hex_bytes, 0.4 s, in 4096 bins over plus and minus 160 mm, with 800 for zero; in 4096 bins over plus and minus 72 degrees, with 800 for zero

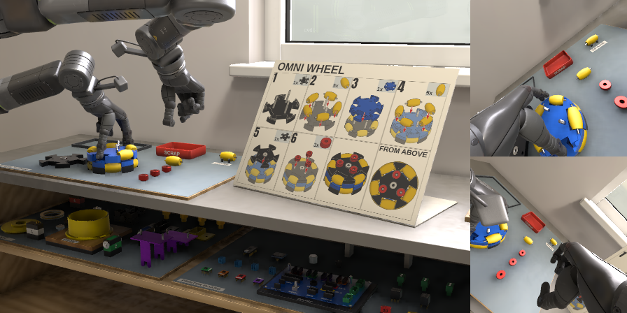R -125 230 1310, 0 100 0, 34 0 94, 26, tips 16 18 106, 16 75 108, 6 43 74, -10 40 66, -21 39 59. L -292 308 1444, -1 100 0, -40 0 -92, 96, tips 15 12 123, 24 -106 124, 6 -106 125, -10 -40 66, -21 -39 59. Base. Camera 361, 0 22 98, 100 1 0

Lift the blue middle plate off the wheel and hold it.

800800800800800800B8D8008008008008008008008008008008008008008008008037FA8138008008000CD7FF79980C7FD86080D80086F800800800800800800800800800800
